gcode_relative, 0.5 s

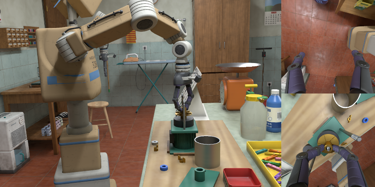R 447 -287 187, 0 0 -100, -86 -50 0, 18, tips 0 -17 146, 0 18 146. L 166 714 231, 0 0 -100, 0 -100 0, 126, tips 0 75 146, 0 -74 147. Base. Camera 117 -1365 470, 14 97 -19, 99 -15 -5

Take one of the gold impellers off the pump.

T1 G91 G1 X-19.8 Y-15.2 Z75.7 A-0.1 B0.3 C-3.0 S3.2
